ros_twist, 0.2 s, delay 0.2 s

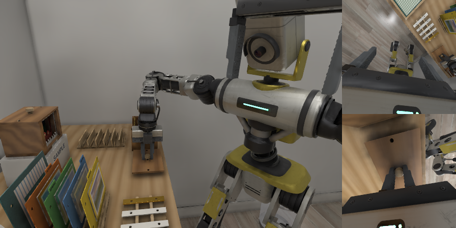R 272 -312 37, 0 0 -100, -84 54 0, 21. L 383 129 415, 0 0 -100, 0 -100 0, 110. Base. Camera 656 228 448, -64 -69 -33, -74 67 4

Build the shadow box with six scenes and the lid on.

right_twist: {linear: {x: -0.011, y: -0.058, z: 0.223}, angular: {x: 0.00, y: 0.00, z: 0.00}}
right_gripper: {position: 0.000}
left_twist: {linear: {x: 0.000, y: 0.000, z: 0.000}, angular: {x: 0.00, y: 0.00, z: 0.00}}
left_gripper: {position: 0.110}
cmd_vel: {linear: {x: 0.000, y: 0.000}, angular: {z: 0.00}}
